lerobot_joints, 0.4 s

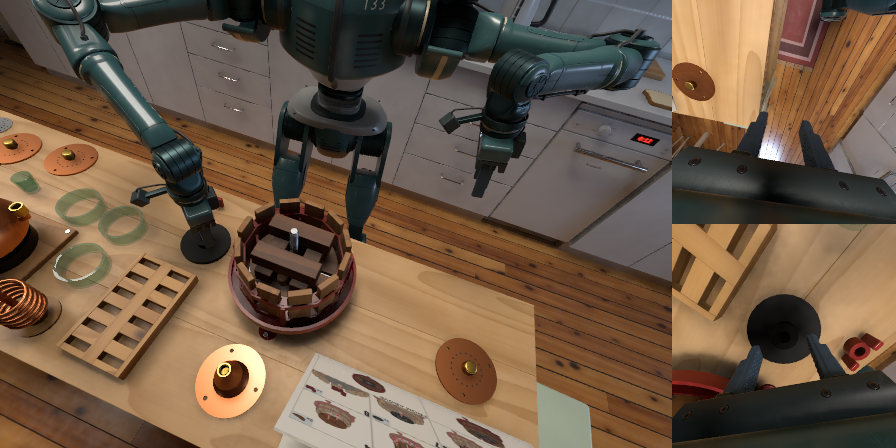R joints 90 44 -115 102 -96 66 -72, 440 -211 53, 0 -1 -100, -75 -67 1, 60. L joints 121 80 -112 136 -88 101 135, 307 337 240, 3 19 -98, -99 17 0, 42. Torso joints 420. Base. Camera 796 91 653, -60 -2 -80, -18 98 11
{"right_j1.pos": 90.4, "right_j2.pos": 44.3, "right_j3.pos": -115.5, "right_j4.pos": 102.5, "right_j5.pos": -95.6, "right_j6.pos": 66.0, "right_j7.pos": -72.4, "right_grip.pos": 55, "left_j1.pos": 121.3, "left_j2.pos": 80.4, "left_j3.pos": -111.6, "left_j4.pos": 136.3, "left_j5.pos": -87.7, "left_j6.pos": 100.8, "left_j7.pos": 134.7, "left_grip.pos": 39, "t1.pos": 420.3, "forward.pos": 0.0, "left.pos": 0.0, "turn_left.pos": 0.0}

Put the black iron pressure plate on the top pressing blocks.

{"right_j1.pos": 89.1, "right_j2.pos": 44.3, "right_j3.pos": -115.9, "right_j4.pos": 101.5, "right_j5.pos": -96.9, "right_j6.pos": 64.5, "right_j7.pos": -73.7, "right_grip.pos": 55, "left_j1.pos": 121.2, "left_j2.pos": 80.2, "left_j3.pos": -111.6, "left_j4.pos": 136.3, "left_j5.pos": -87.7, "left_j6.pos": 100.8, "left_j7.pos": 134.9, "left_grip.pos": 39, "t1.pos": 420.3, "forward.pos": 0.0, "left.pos": -0.1, "turn_left.pos": 0.0}
